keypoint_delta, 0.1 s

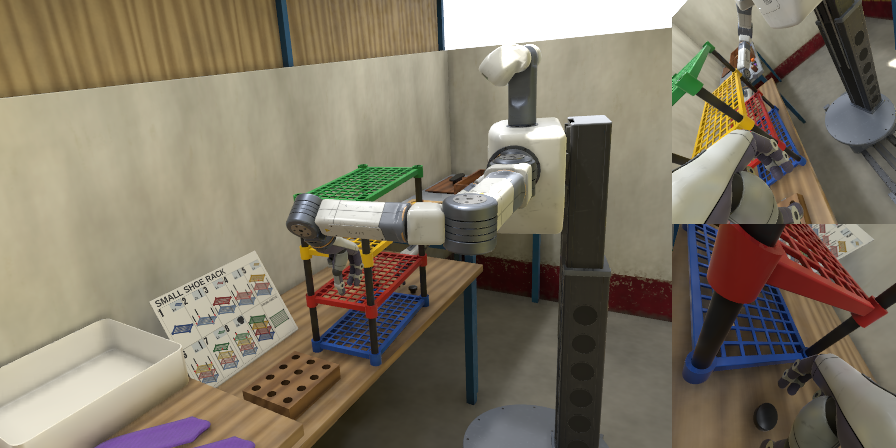R 205 792 1771, 0 100 0, -96 0 -27, 60, tips 15 9 125, 24 85 126, 6 84 125, -10 40 66, -21 39 59. L -21 488 1089, 0 100 0, -53 0 -85, 34, tips 15 -22 124, 24 -71 125, 6 -71 125, -10 -41 66, -21 -39 59. Base. Camera 848, -3 30 95, 100 10 0

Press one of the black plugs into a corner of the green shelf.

R500507500495500499505500501t500504500i500495500m500495500r500500500l500501500 L500500500t500500500m500499500r500500500l500500500 B500500500
